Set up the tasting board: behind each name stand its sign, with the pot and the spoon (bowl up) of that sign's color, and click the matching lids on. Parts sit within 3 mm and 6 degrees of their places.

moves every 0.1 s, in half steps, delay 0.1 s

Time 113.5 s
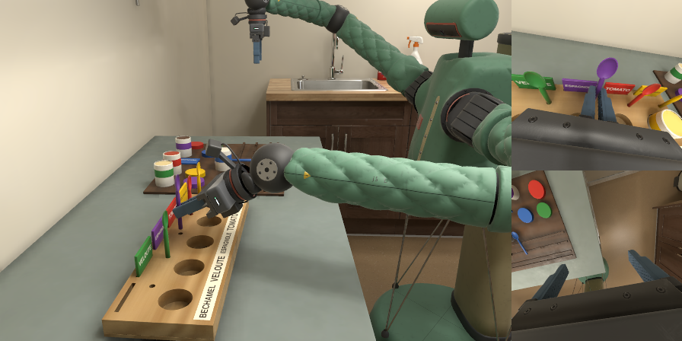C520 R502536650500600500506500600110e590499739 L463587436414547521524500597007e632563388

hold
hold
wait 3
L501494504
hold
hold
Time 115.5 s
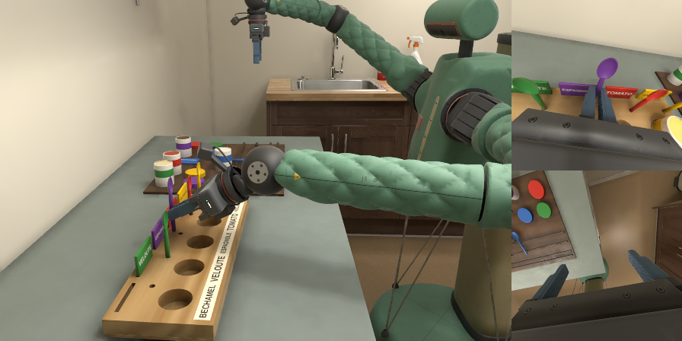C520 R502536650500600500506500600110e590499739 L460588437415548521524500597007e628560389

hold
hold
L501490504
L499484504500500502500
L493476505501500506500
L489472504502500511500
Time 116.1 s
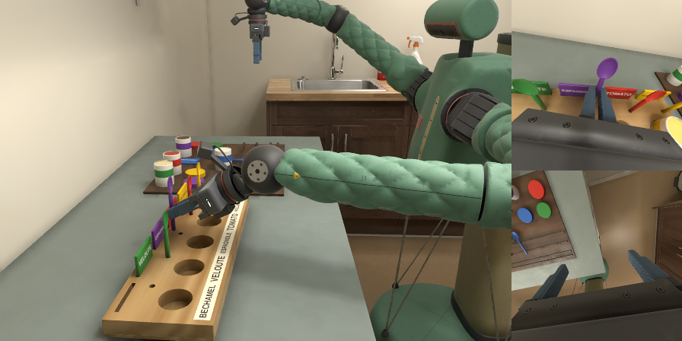C520 R502536650500600500506500600110e590499739 L459587437415548521524500597007e628560389

L485482506504500515500
L481496507503498519500
L485512506503498517500
L491522505504500513500
L489522502
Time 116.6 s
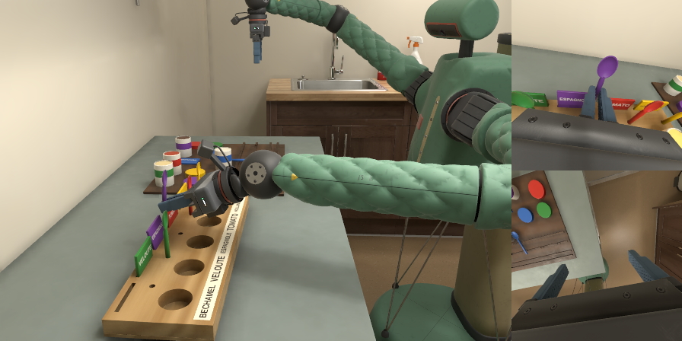C520 R502536649500600500506500600110e590499739 L456586438409535522523500597007e627561389

L490512500
L496504499
hold
hold
hold
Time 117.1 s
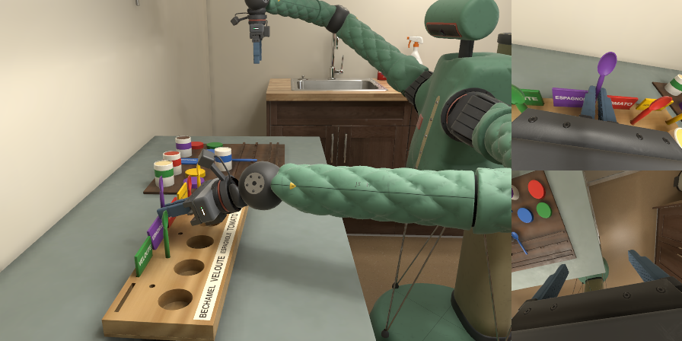C520 R502536650500600500506500600110e590499739 L455588439408534522523500597007e626560389

hold
hold
hold
hold
hold
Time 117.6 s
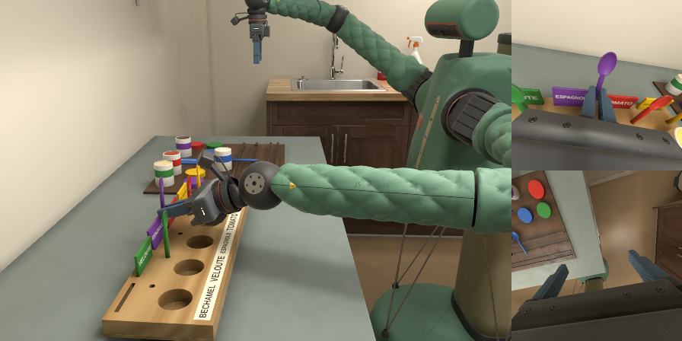C520 R502536650500600500506500600110e590499739 L455588439409534522523500597007e626560389

hold
hold
hold
hold
hold
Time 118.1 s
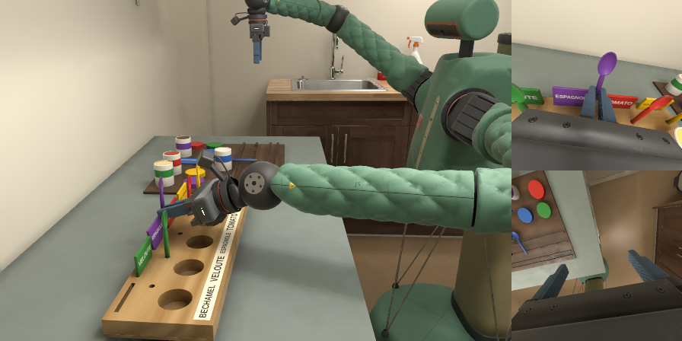C520 R502536650500600500506500600110e590499739 L455588439409534522523499597007e626560389

hold
hold
hold
hold
hold
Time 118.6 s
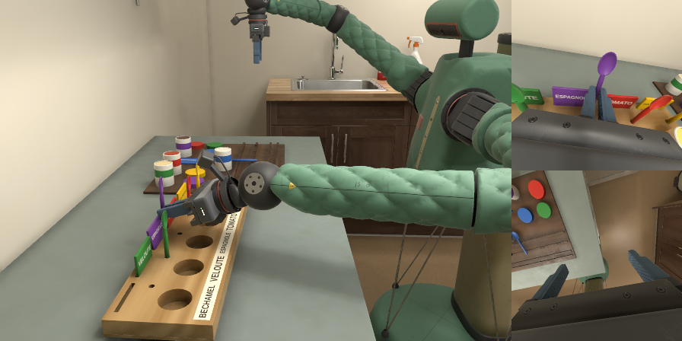C520 R502536650500600500506500600110e590499739 L455588439409534522523500597007e626560389

hold
hold
hold
hold
L494498499
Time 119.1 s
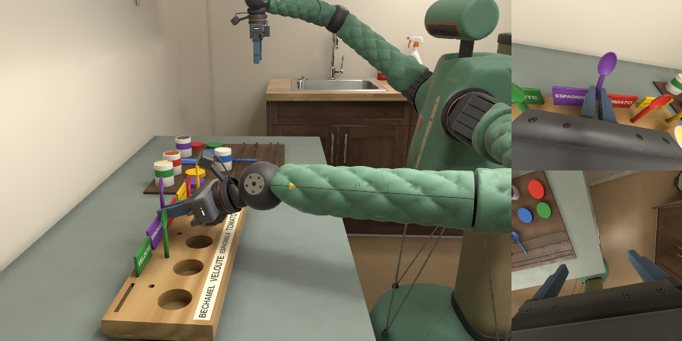C520 R502536650500600500506500600110e590499739 L455588439409534522524500597007e626560389

L494502499
L496504497
L496508497
L496510497
hold
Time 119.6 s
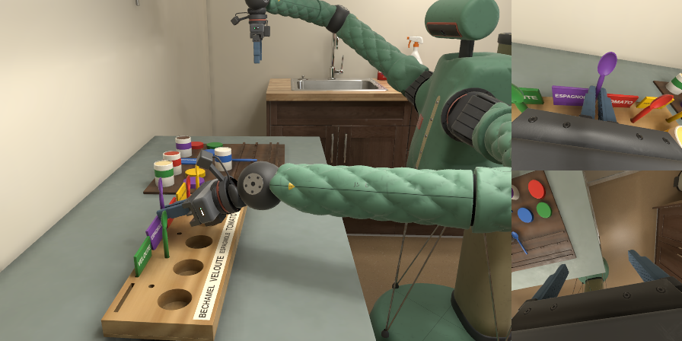C520 R502536650500600500506500600110e590499739 L454589439409535522524500597007e625560389

hold
hold
hold
hold
hold
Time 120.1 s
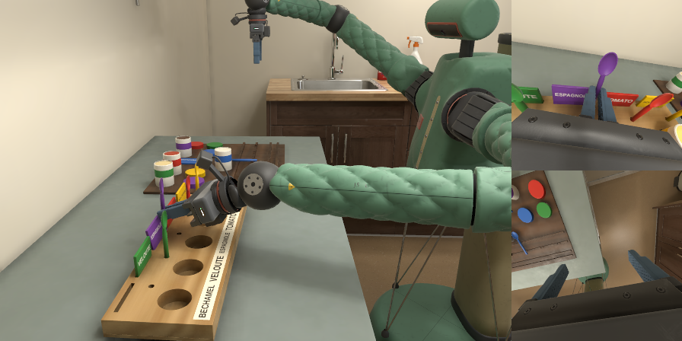C520 R502536650500600500506500600110e590499739 L455589439409536522524500597007e625560389

hold
hold
hold
hold
hold
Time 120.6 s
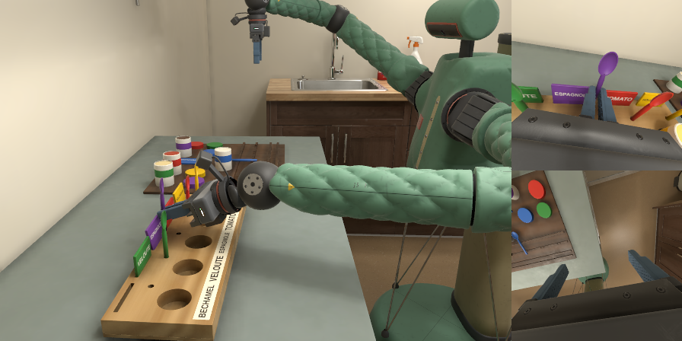C520 R502536650500600500506500600110e590499739 L455589439410536523524500597007e625560389

hold
hold
hold
hold
hold
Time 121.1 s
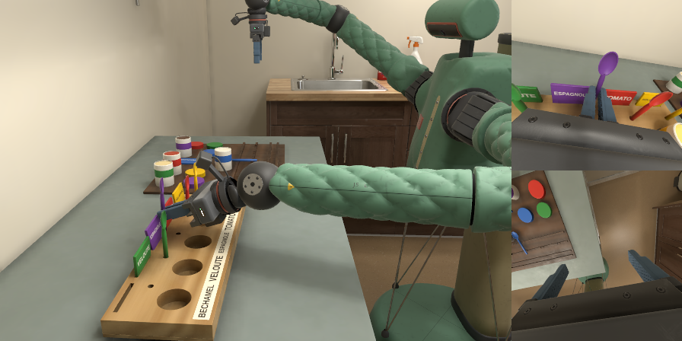C520 R502536650500600500506500600110e590499739 L455590439410536522524500597007e625560389

hold
hold
hold
hold
hold
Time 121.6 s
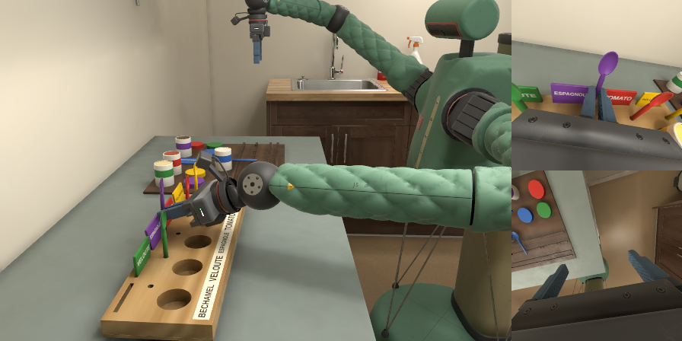C520 R502536650500600500506500600110e590499739 L455590439410536522524500597007e625560389

L495500495
L495496495502498511500
L497496495
L499496496
L499500496
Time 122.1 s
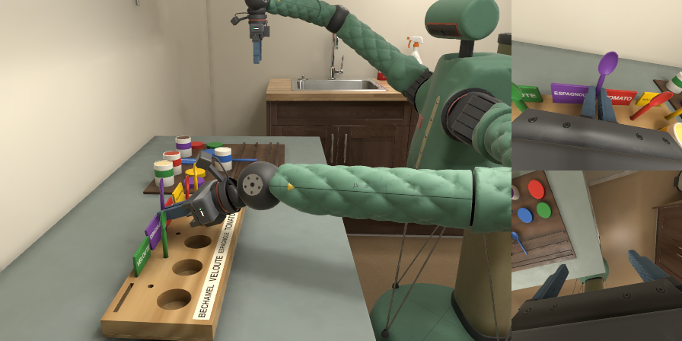C520 R502536650500600500506500600110e590499739 L455589439410536523524500597007e625560389

L499502496
L499504494
L497508491
Le491494505
hold
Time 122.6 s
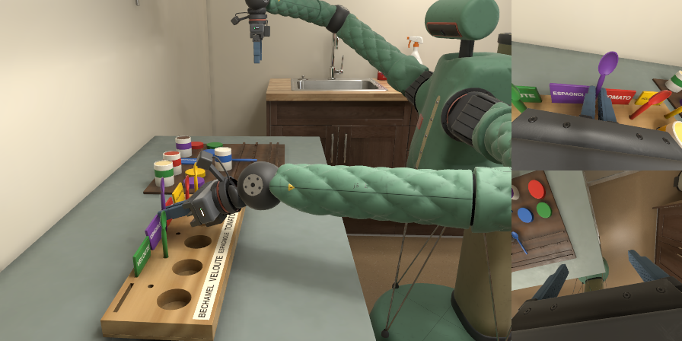C520 R502536650500600500506500600110e590499739 L455589439409534523524500597007e626560389

hold
hold
hold
hold
L496508497
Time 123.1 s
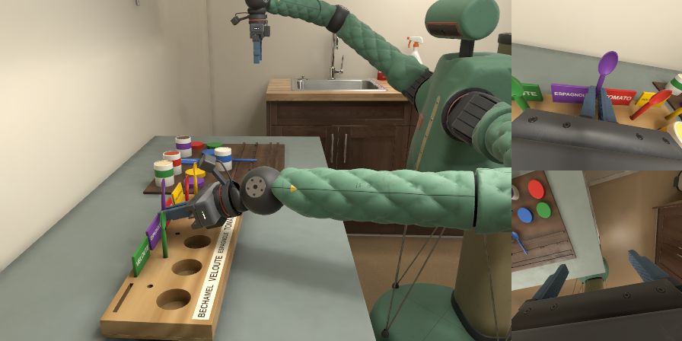C520 R502536650500600500506500600110e590499739 L455589439408532522523499597007e626560389

hold
hold
hold
hold
hold
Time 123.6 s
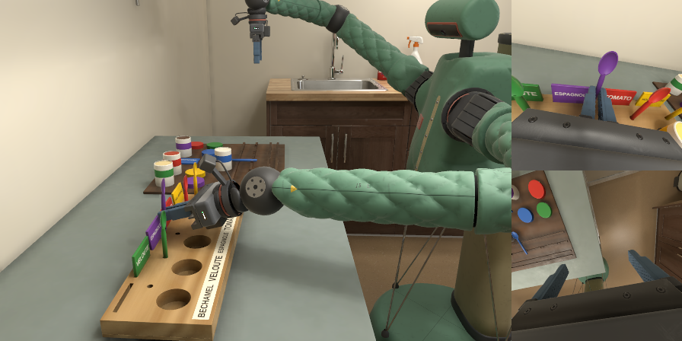C520 R502536650500600500506500600110e590499738 L455589439408532522523499597007e626560389

hold
hold
hold
hold
hold
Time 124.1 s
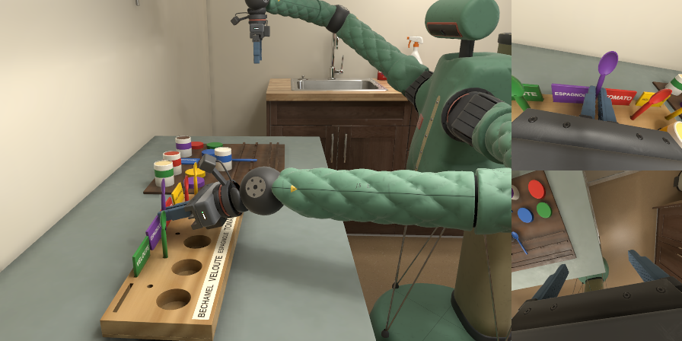C520 R502536650500600500506500600110e590499739 L455589439408532522523499597007e626560389

hold
hold
hold
hold
hold
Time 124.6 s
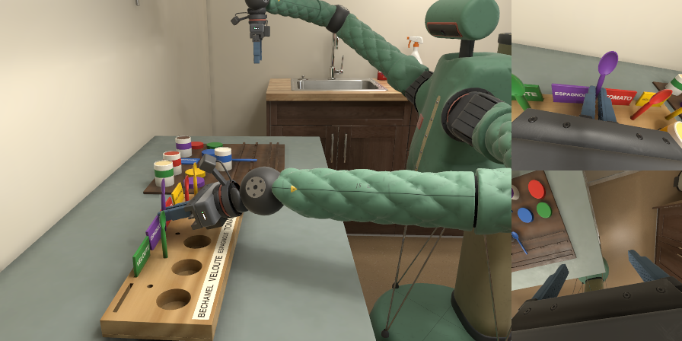C520 R502536650500600500506500600110e590499739 L455589439408532522523499597007e626560389

hold
hold
hold
hold
hold
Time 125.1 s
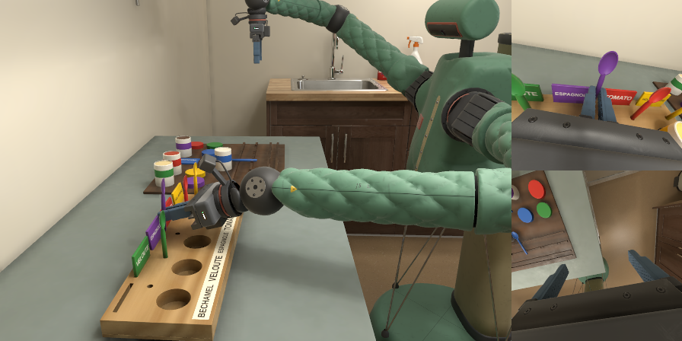C520 R502536650500600500506500600110e590499739 L455590439408532522523499597007e626560389

hold
hold
hold
hold
hold
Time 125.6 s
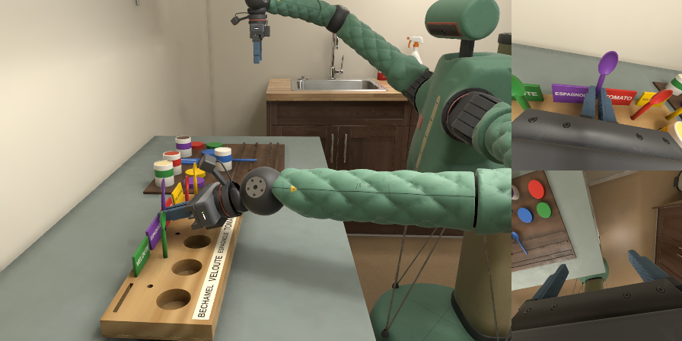C520 R502536650500600500506500600110e590499739 L455590439408532522523499597007e626560389

hold
hold
hold
hold
hold
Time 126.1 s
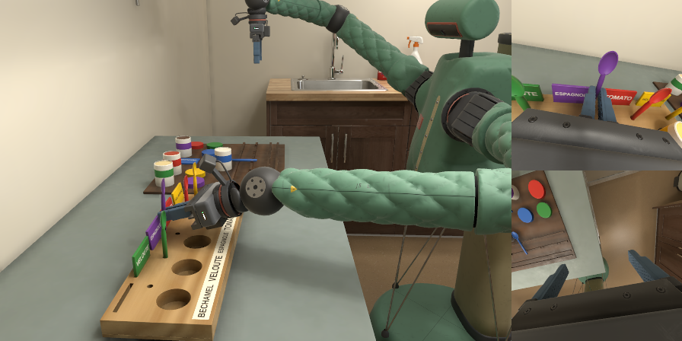C520 R502536650500600500506500600110e590499739 L455590439408532522523499597007e626560389

hold
hold
hold
hold
hold
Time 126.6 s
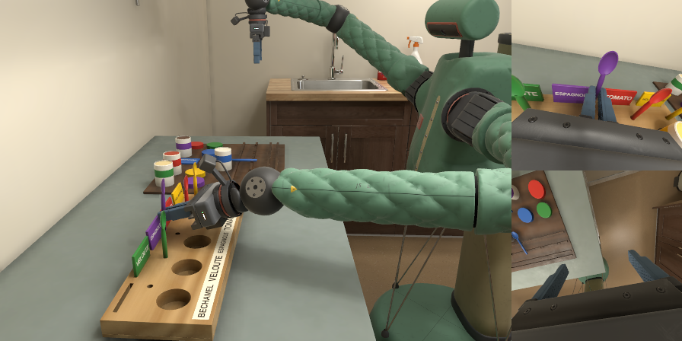C520 R502536650500600500506500600110e590499739 L455590439408532522523499597007e626560389

hold
hold
hold
hold
hold
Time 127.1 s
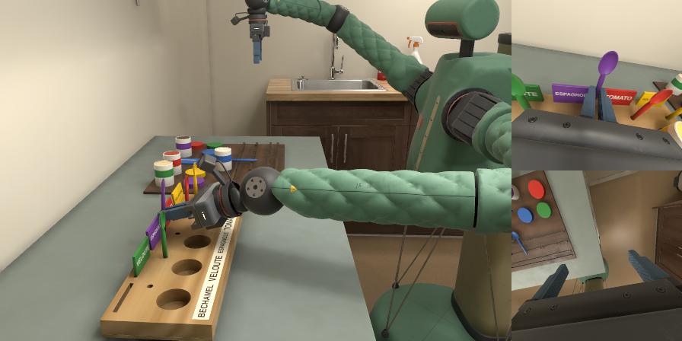C520 R502536650500600500506500600110e590499739 L455590439408532522523500597007e626560389

hold
hold
hold
hold
hold
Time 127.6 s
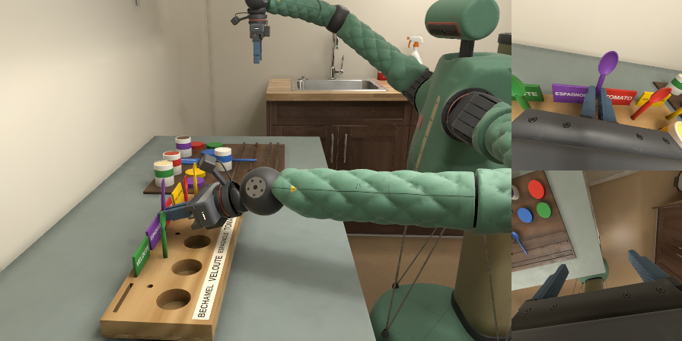C520 R502536650500600500506500600110e590499739 L455590438408532522523500597007e626560389

hold
hold
hold
hold
hold
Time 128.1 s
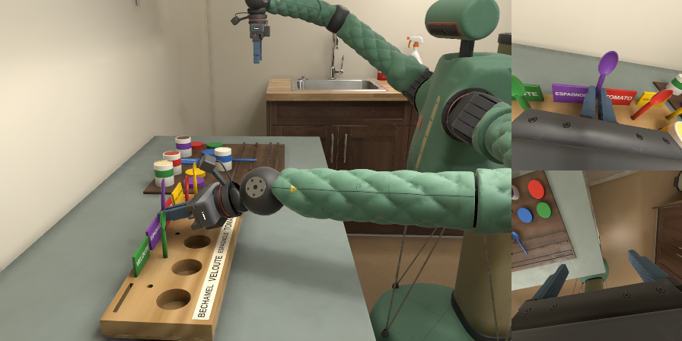C520 R502536650500600500506500600110e590499739 L455590438408532522523500597007e626560389

hold
hold
hold
hold
hold
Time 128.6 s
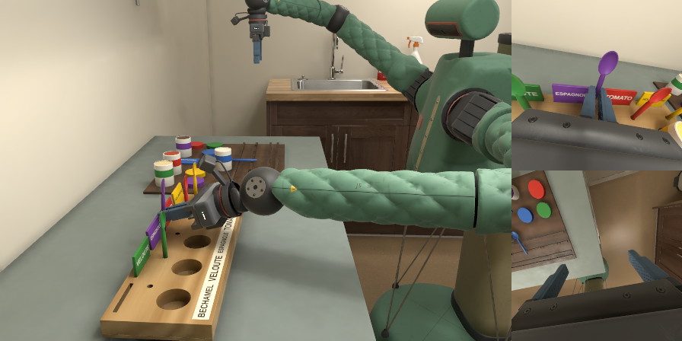C520 R502536650500600500506500600110e590499739 L455590438408532522523500597007e626560389

hold
hold
hold
hold
hold
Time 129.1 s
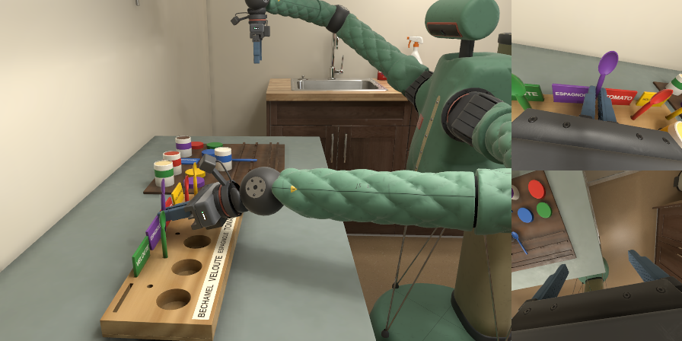C520 R502536650500600500506500600110e590499739 L455590438408532522523500597007e626560389

hold
hold
hold
hold
hold
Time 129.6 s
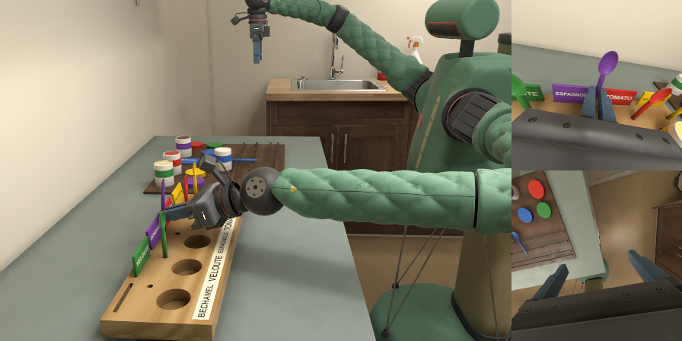C520 R502536650500600500506500600110e590499739 L455590438408532522523500597007e626560389

hold
hold
hold
hold
hold
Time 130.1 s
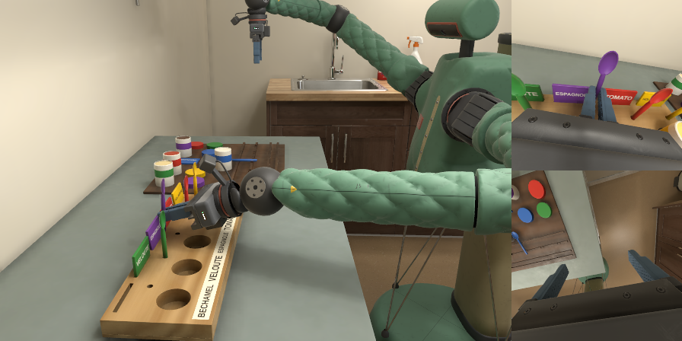C520 R502536650500600500506500600110e590499739 L455590438408532522523500597007e626560389

hold
hold
hold
hold
hold
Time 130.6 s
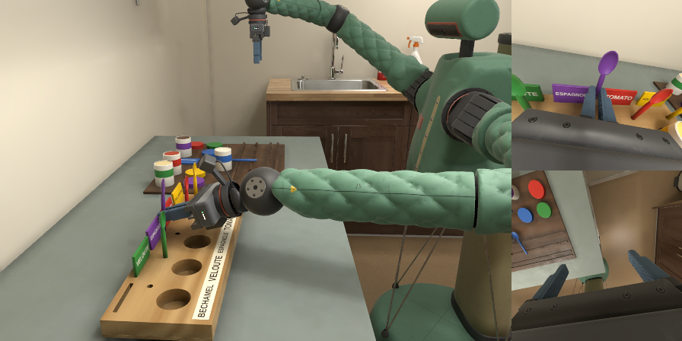C520 R502536650500600500506500600110e590499739 L455590438408532522523500597007e626560389

hold
L496514499500498500500
L496520499500496500500
L488520498500496500500
L480522497
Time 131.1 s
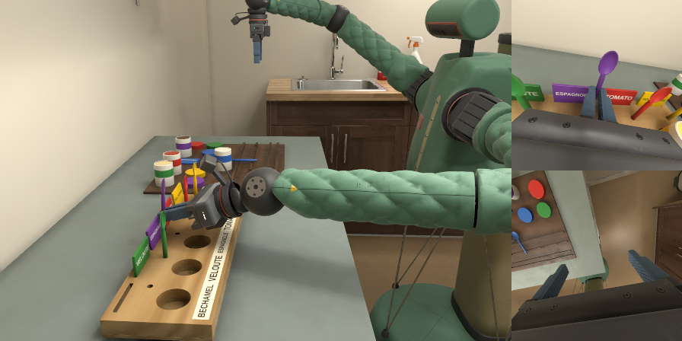C520 R502536650500600500506500600110e589499738 L455590438407531521523500597007e625560389

L478524496
L480526497
L483528495
L485530495
L485530495
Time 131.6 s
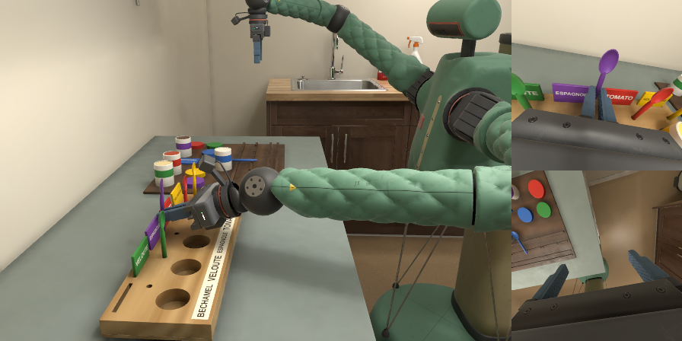C520 R502536650500600500506500600110e589499738 L454590438408532521522500598007e624559390

hold
hold
hold
hold
hold
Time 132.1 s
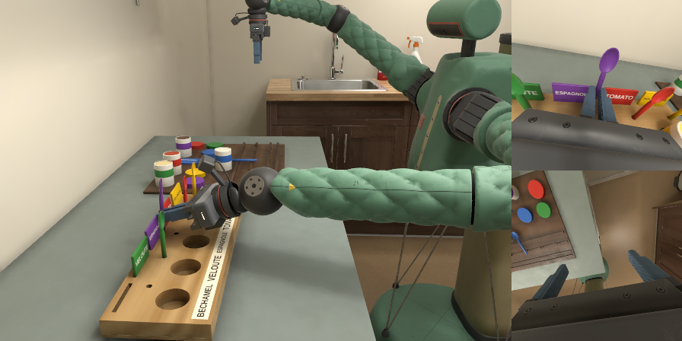C520 R502536650500600500506500600110e589499738 L454590438408532521522500598007e624559390

hold
hold
hold
hold
hold
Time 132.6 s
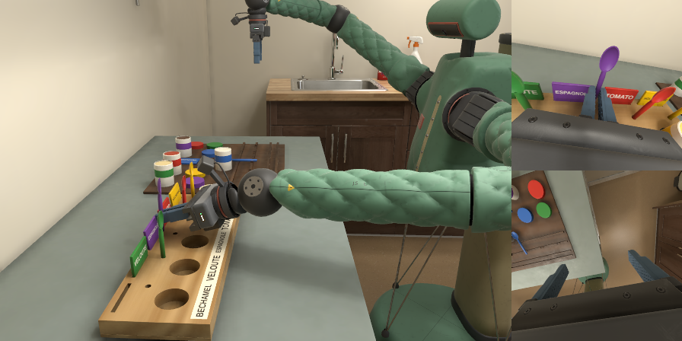C520 R502536650500600500506500600110e589499738 L453591438407532520521500598007e624559390

hold
hold
hold
hold
hold
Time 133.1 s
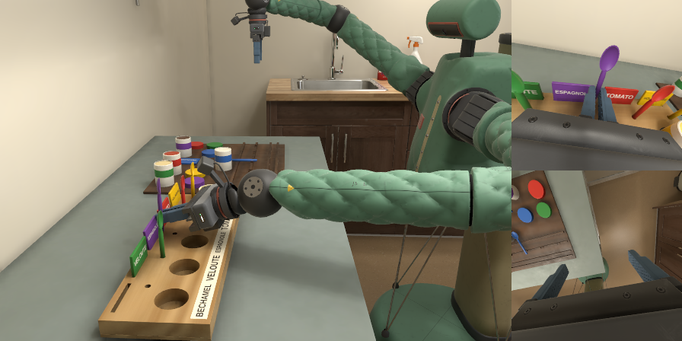C520 R502536650500600500506500600110e589499738 L453591438407532521522500598007e624559390

hold
hold
hold
hold
hold
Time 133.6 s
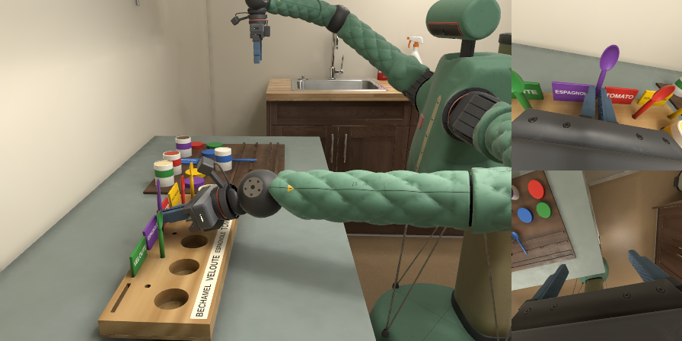C520 R502536650500600500506500600110e589499738 L453591438407531521522500598007e624559390

hold
hold
hold
hold
hold
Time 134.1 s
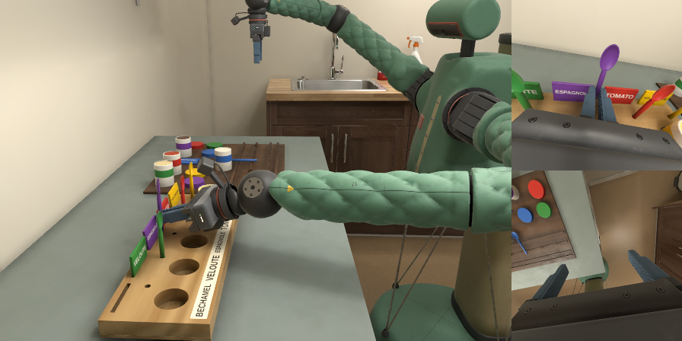C520 R502536650500600500506500600110e589499738 L453591438407531521522500598007e624559390

hold
hold
L498510500
L504496501500500500500
L506492501
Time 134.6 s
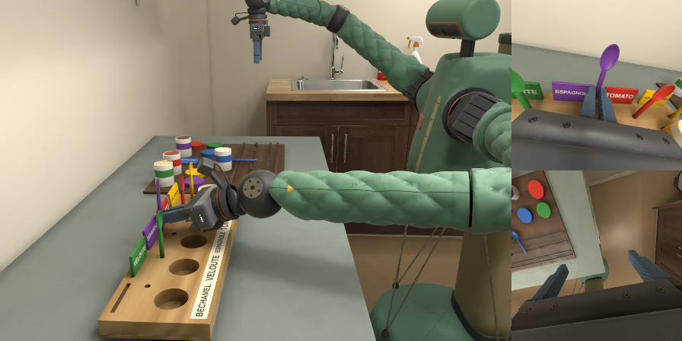C520 R501536650500600500506500600110e589499738 L453591438407531521522500598007e624560390

L508490501
L514488500
L518486499
L521490495500500498500
L519494495501500496500
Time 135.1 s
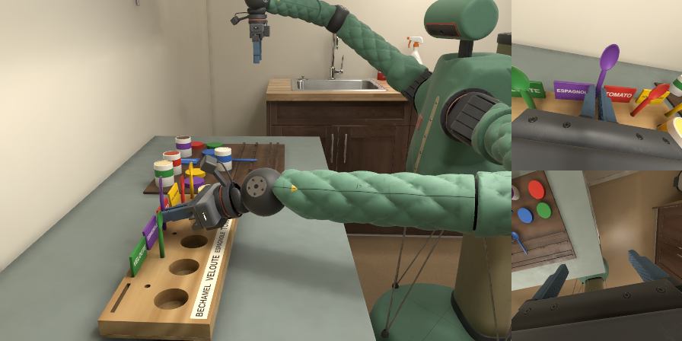C520 R502536650500600500506500600110e590499739 L455589438407531521522500598007e627561389

L517498495
L513500496500500498500
L508500499
hold
hold
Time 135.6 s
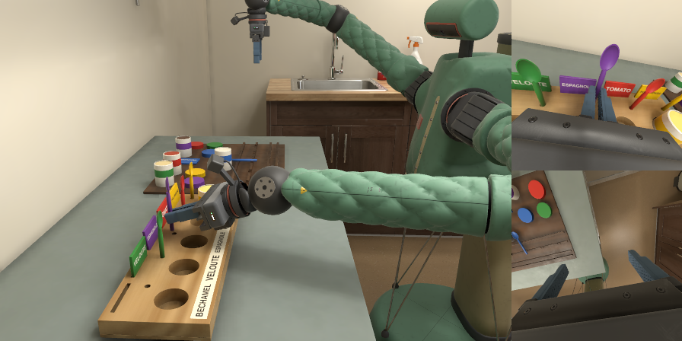C520 R502536650500600500506500600110e590499739 L459590436408533521522499598007e631563388

L502498500
hold
hold
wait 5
L504496503500504498500
L504496503500510498500
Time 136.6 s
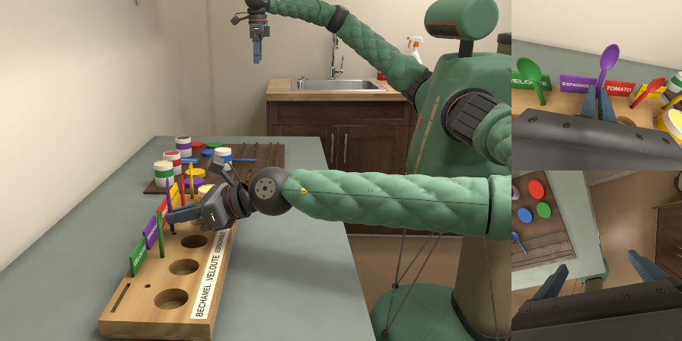C520 R502536650500600500506500600110e590499739 L459590436408533521522499598007e631563388

L504496501500516500500
L504496501500520500500
L504496503500520498500
L501496504498520498500
Re487502492 L503496505498522498500e479500503
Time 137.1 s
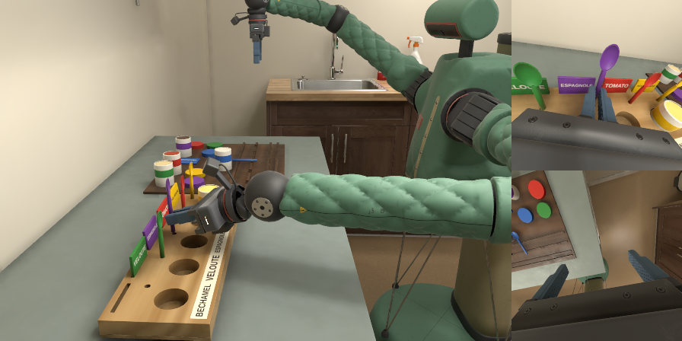C520 R502536650500600500506500600110e590499739 L459590436413535535537498593007e630562388

L504496503500520500500
L506496503502518500500
L504494503502512500500
L503494505500506500500
hold
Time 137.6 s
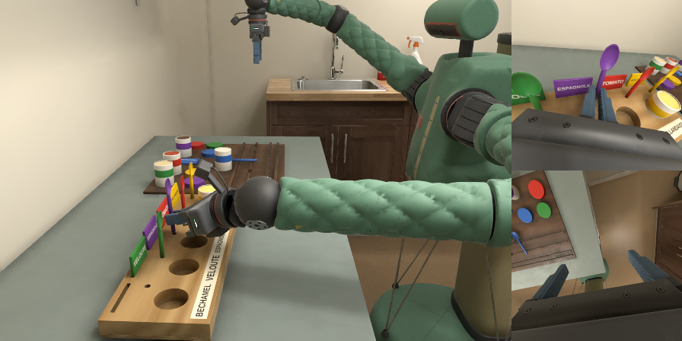C520 R502536650500600500506500600110e590499739 L459590436420535548550497586007e629563389

hold
hold
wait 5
L502496500500498500500
L502498500500494500500
L502502502500492500500
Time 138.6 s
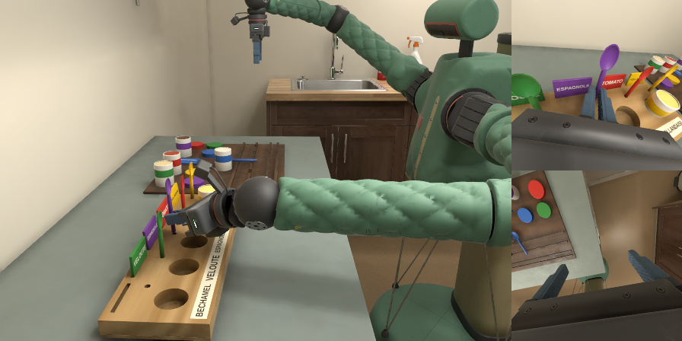C520 R502536650500600500506500600110e590499739 L459590436420535548550497586007e629563389

L504502503500494500500
L504502503
L502502502498498500500
L502500502
hold
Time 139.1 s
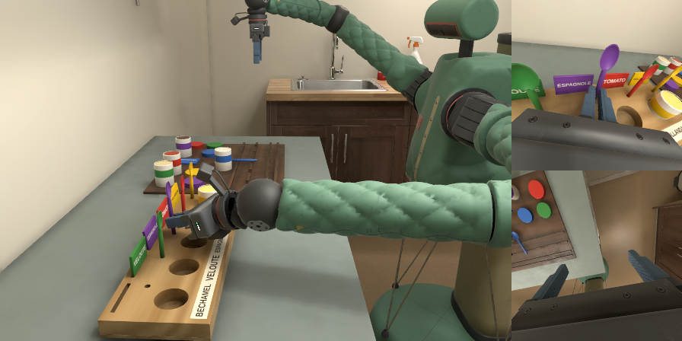C520 R502536650500600500506500600110e590499739 L459592436418536544546498589007e629563389

hold
L504500503
L504506503
L502508502
L502506502
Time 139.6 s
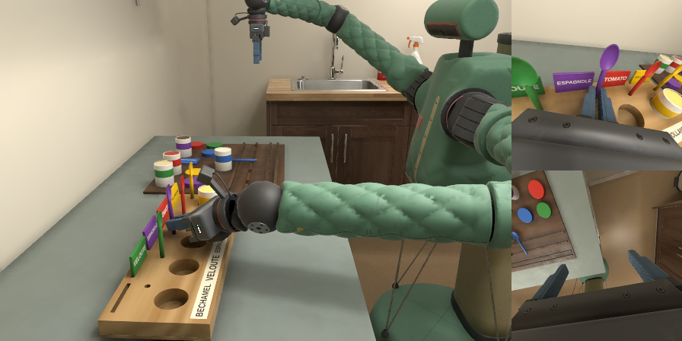C520 R502536650500600500506500600110e590499739 L459594436417536544546498589007e629563388

hold
L502498502500500500517
hold
hold
L502496502
hold
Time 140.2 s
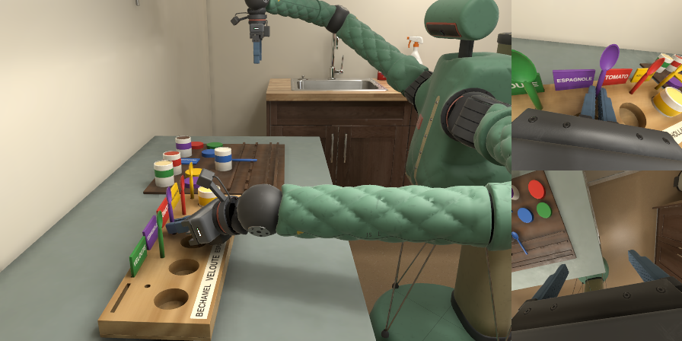C520 R502536650500600500506500600110e590499739 L460595436418536544546497589008e629563389

hold
L504494503
L508492499
L515488496
L528478490
